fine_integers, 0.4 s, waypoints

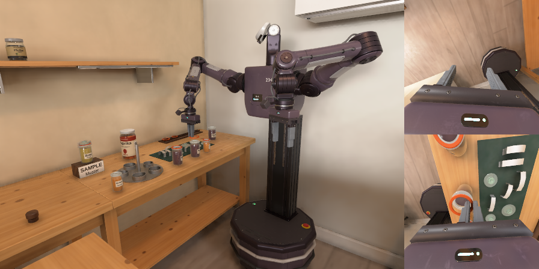R 344 -348 131, 0 -1 -100, 10 -100 1, 7. L 447 288 233, -1 0 -100, -38 -93 0, 73. Base. Camera 1263 727 494, -66 -71 -25, -72 69 -3
34402,-34759,13066,31294,1520,-31,694,44690,28785,23322,-30803,6061,102,7273,0,0,0

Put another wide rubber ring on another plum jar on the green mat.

34413,-34823,11199,31301,1518,-36,0,44716,28728,23317,-30814,6063,104,7273,43,17,6
